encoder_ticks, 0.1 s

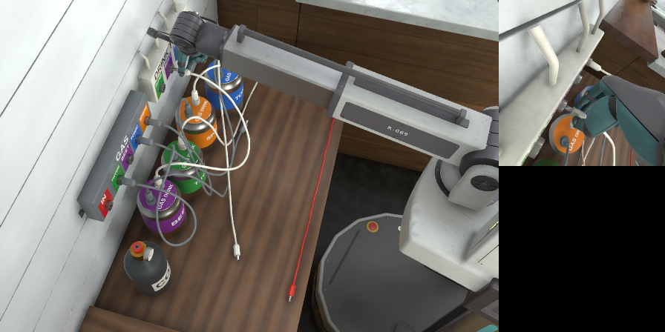R joints -9 96 245 -21 -84 88, 829 78 1065, 11 29 -95, 28 -93 -25, 12, tips 15 32 122, 24 58 122, 6 60 123, -8 28 65, -17 31 56. Torso joints 709. Base. Camera 194 771 2155, 26 -42 -87, -85 -53 0
1941,3137,245,1807,1094,3045,12,15,32,122,24,58,122,6,60,123,-8,28,65,-17,31,56,709,0,0,2048

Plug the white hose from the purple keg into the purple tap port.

1940,3137,250,1806,1093,3046,0,17,48,117,22,50,120,5,53,120,-8,28,63,-16,31,57,709,0,0,2048
